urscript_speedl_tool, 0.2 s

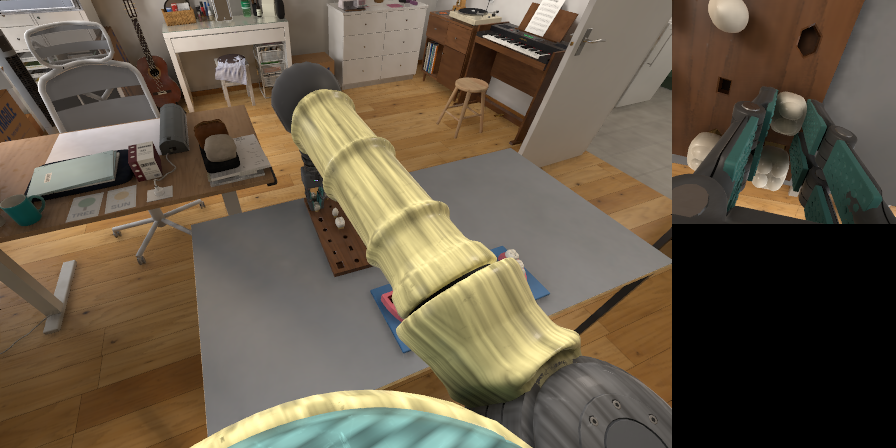R -76 761 877, -1 100 0, -95 -1 -32, 23. Base. Head -30 45. Camera 810, 0 71 71, 100 0 0

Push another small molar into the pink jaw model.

speedl(in_tool([0.003, 0.000, -0.076, 0.00, 0.00, 0.00]), a=5)
rq_move(255)
set_base([0.000, 0.000, 0.00])
set_head([0.00, 0.00])
